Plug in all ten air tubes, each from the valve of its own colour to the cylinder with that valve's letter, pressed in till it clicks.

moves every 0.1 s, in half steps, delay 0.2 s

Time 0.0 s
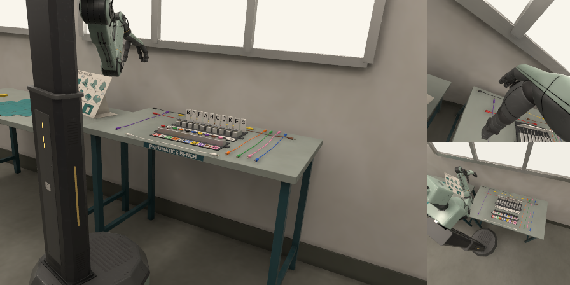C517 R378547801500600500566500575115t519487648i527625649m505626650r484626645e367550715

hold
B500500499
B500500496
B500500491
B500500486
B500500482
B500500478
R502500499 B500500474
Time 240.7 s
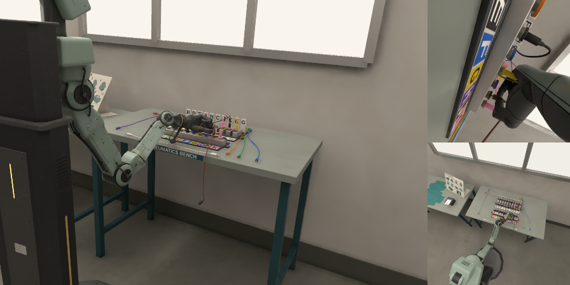C517 R509615663596521481520497598000t520543629i525566632m508554576r487552568e409644582

R503508501
R503502501t506527483i506473479
R501500502t504520488i504480485m500499503r500499502
R500500500t503507495i501496494m500498509r500497507
Rt502496499i499507498m500501509r500499508
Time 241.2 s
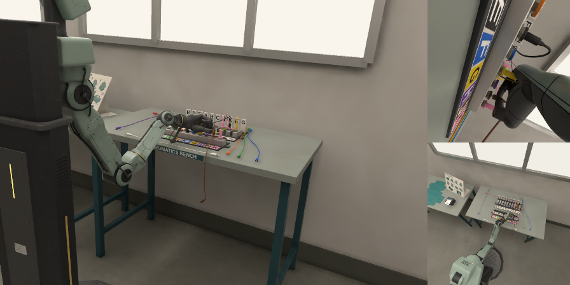C517 R509615663596521481520498598000t521543629i525566632m508554576r487552568e409643582

Rt501495500i498509499m500499510r500499507
Rt501494501i499509500m500500506r500499506
Ri499504500m500499504
Rt500499500
R502498499503500501500i500499500
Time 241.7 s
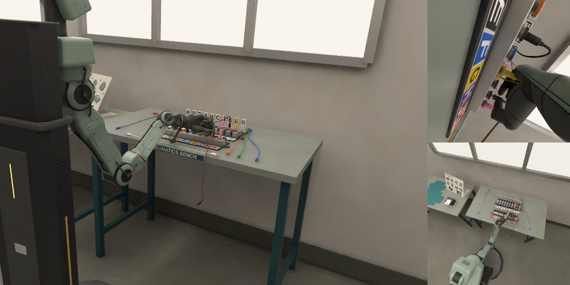C517 R509615663596521481519498598007t522538629i524576630m508553589r487549578e409644582

R503490498512502507500t500501500
R505482497521506513500
R507480496526508516500
R508482494526506516500
R505488497514504510500
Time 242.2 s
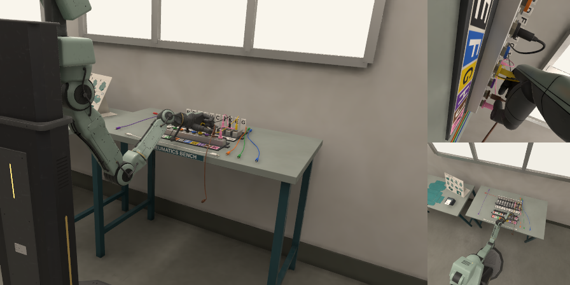C517 R510613663594529482523488597007t522538629i524575630m508552590r487549579e411642584

hold
R498500501500500500500
Ri500499500
Rt500503500i501495500
hold
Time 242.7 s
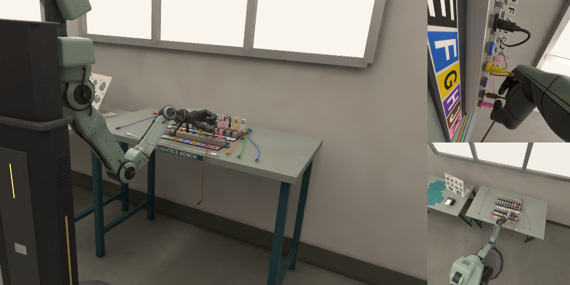C517 R510611662591537482526481595007t522538629i524575630m508552590r487549579e412641584

Rt500504500i501495500
Rt500503500i500495500
Rt500503500i500495500
Rt500503500i500495500
Rt500499500i500499500
